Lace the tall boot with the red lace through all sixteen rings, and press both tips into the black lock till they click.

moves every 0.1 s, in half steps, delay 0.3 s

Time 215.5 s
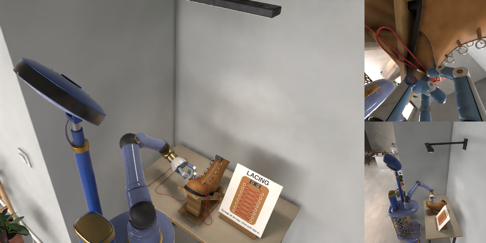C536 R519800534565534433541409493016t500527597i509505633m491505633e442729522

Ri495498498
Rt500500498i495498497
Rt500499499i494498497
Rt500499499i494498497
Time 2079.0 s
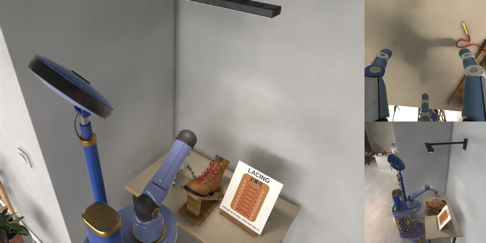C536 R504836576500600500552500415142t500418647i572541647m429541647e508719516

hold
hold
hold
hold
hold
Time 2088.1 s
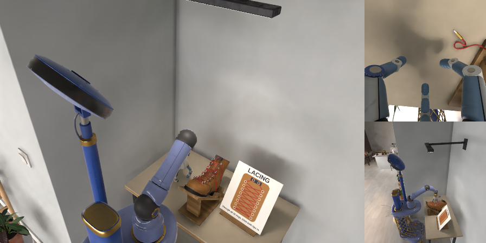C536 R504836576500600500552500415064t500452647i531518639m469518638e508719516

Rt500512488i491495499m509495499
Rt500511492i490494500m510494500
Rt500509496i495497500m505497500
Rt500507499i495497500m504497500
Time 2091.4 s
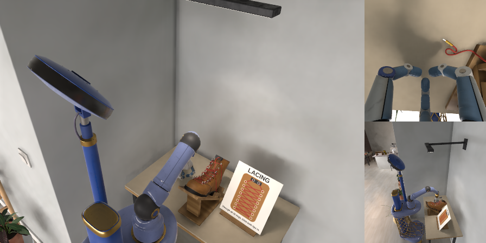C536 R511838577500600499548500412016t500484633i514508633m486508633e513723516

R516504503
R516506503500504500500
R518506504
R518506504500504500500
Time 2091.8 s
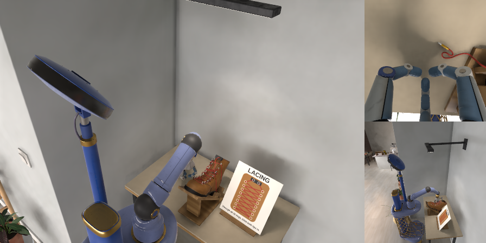C536 R514839578499600500546500411016t500484633i514508633m486508633e514724516

R518504504501504498500
R521504503501504498500
R521506503500504500500
R522506505500504500500
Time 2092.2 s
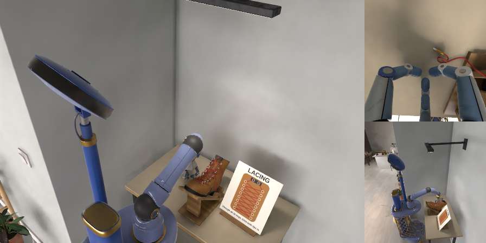C536 R518840579500600500543500410016t500484633i514508633m486508633e516726516

R522506505500504500500
R523506504500506500500
R524508504
R524508504500504500500
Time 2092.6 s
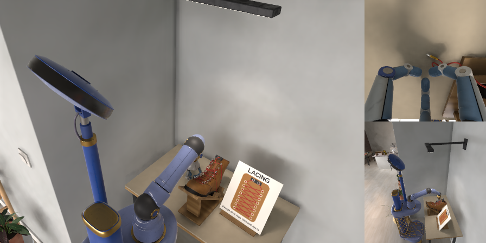C536 R523841580500600500540500409016t500484633i514508633m486508633e518729516

R524508504501506498500
R516504503
hold
hold
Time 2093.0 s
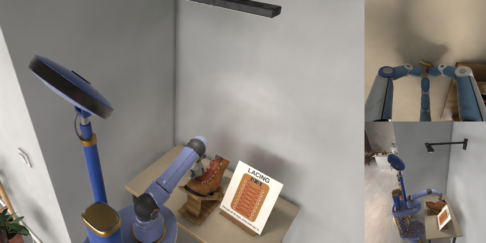C536 R528843581500600500537500407016t500484633i514508633m486508633e520732516

hold
Rt500502502
Rt500504504
Rt500507500
Rt500510495
Rt500510495
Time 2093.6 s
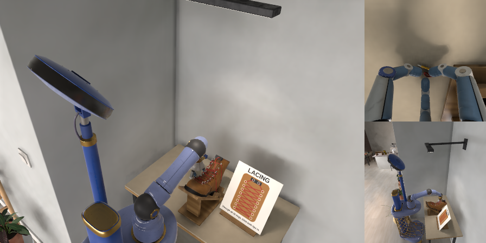C536 R529843581500600500536500407015t500485635i514508633m486508633e520732516

Rt500510495
Rt500509494
Rt500509494
Rt500509493
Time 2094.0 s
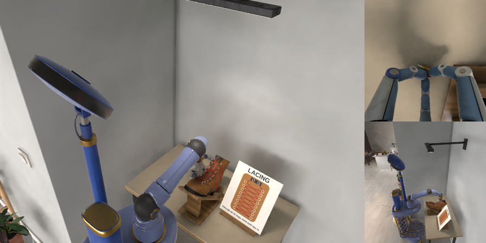C536 R529843581500600500536500407008t500497630i514508633m486508633e520732516

Rt500509493
Rt500508493
Rt500508492
Rt500508492
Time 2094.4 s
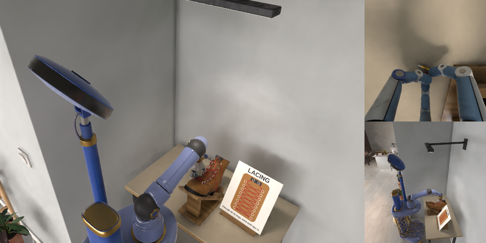C536 R529843581500600500536500407011t500508622i514508633m486508633e520732516

Rt500507492
Rt500507492
Rt500506491
Rt500506491
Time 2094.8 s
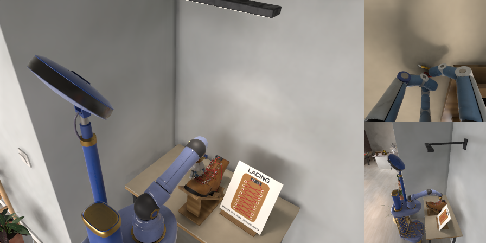C536 R529843581500600500536500407018t500518613i514508633m486508633e520732516

Rt500505491
hold
hold
Rt500501499
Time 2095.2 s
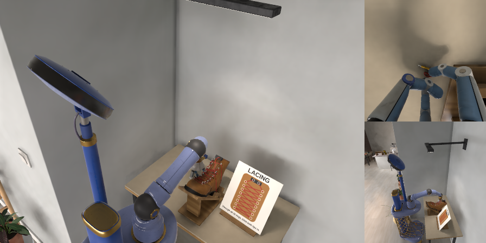C536 R529843581500600500536500407022t500525602i514508633m486508633e520732516

Rt500501501
hold
hold
Rt500499499
hold
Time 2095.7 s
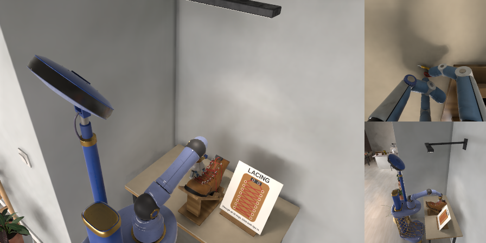C536 R529843581500600500536500407024t500527600i514508633m486508633e520732516

hold
Rt500500499
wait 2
Rt500500501
hold
Rt500501502
Rt500501501
Rt500500498
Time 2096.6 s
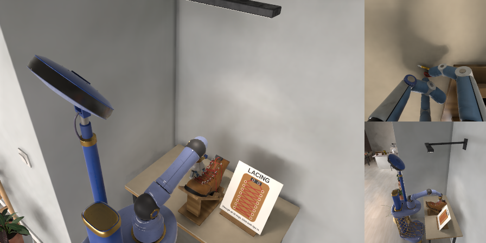C536 R529843581500600500536500407024t500527599i514508633m486508633e520732516

Rt500499499
Rt500499499
Rt500499499
Rt500500499
hold
Rt500501501
Rt500501502
hold
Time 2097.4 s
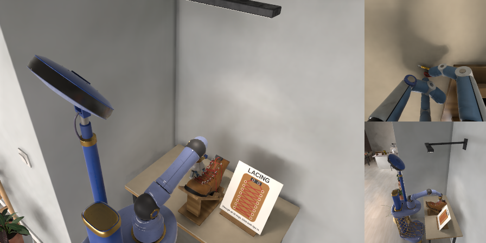C536 R529843581500600500536500407024t500527597i514508633m486508633e520732516

hold
R498502505500494500500t500499499
R495506511499486502500
R493512515499480502500
R493514515500478500500t500500499
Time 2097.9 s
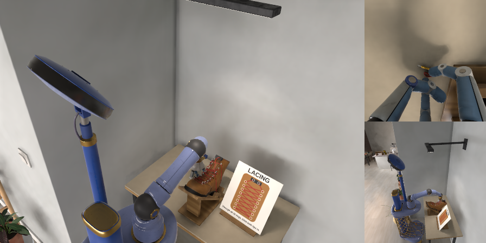C536 R529843581500600500537500407024t500528599i514508633m486508633e520733516

R496518509501484498500
R498518504
R500512500t500500501
Rt500500502
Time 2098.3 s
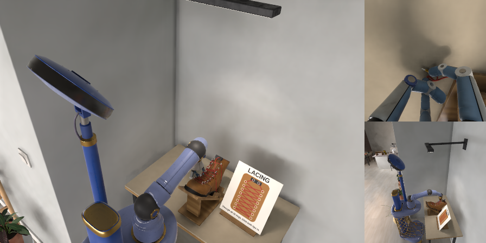C536 R528846584500600500550500413024t500527598i514508633m486508633e520737518

Rt500501502
hold
Rt500500498
Rt500499499
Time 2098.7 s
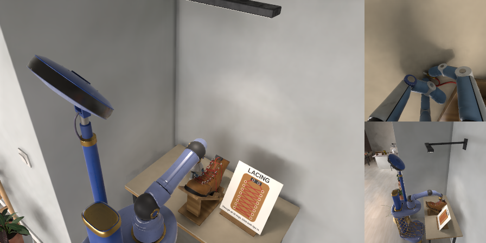C536 R528848584500600500550500414024t500527599i514508633m486508633e520738519

R500502500
Rt500499499
R502502501
R503502499t500501500
R501504498t500501501
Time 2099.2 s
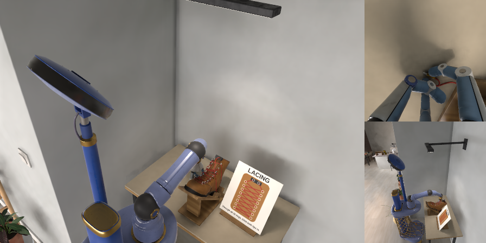C536 R528848584500600500550500414023t500527598i514508633m486508633e520738519

Rt500501502
R500498500t500500502
hold
R500500500t500499499
